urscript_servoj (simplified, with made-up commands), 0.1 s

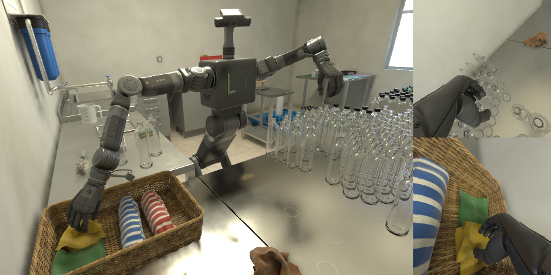R joints 60 92 -110 63 61 -18 47, 222 -821 67, -21 -22 -95, 73 -68 0, 34, tips 15 23 124, 21 71 126, 4 72 126, -13 72 122, -27 74 109. L joints 127 55 -109 119 85 -65 52, 439 180 393, 0 0 -100, -96 27 0, 31, tips 15 -24 124, 21 -70 125, 4 -70 125, -12 -71 121, -27 -72 110. Torso joints 363. Base. Camera 946 -806 604, -77 51 -38, 57 82 -4
right: servoj([1.0559, 1.6081, -1.9181, 1.0994, 1.0709, -0.3213, 0.8281])
right: rq_move(166)
right: set_thumb([0.015, 0.023, 0.124])
right: set_index([0.021, 0.071, 0.126])
right: set_middle([0.004, 0.072, 0.126])
right: set_ring([-0.013, 0.072, 0.122])
right: set_little([-0.027, 0.074, 0.109])
left: servoj([2.2126, 0.9566, -1.9084, 2.0815, 1.4835, -1.1326, 0.9014])
left: rq_move(173)
left: set_thumb([0.015, -0.024, 0.124])
left: set_index([0.021, -0.070, 0.125])
left: set_middle([0.004, -0.070, 0.125])
left: set_ring([-0.012, -0.071, 0.121])
left: set_little([-0.027, -0.072, 0.110])
set_torso([0.363])
set_base([0.000, 0.000, 0.0000])

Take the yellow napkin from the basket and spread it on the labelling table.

right: servoj([1.0132, 1.5609, -1.9559, 1.0683, 0.9783, -0.2745, 0.9814])
right: rq_move(165)
right: set_middle([0.004, 0.072, 0.125])
right: set_ring([-0.013, 0.071, 0.122])
left: set_index([0.021, -0.069, 0.125])
set_base([0.000, 0.000, -0.0001])
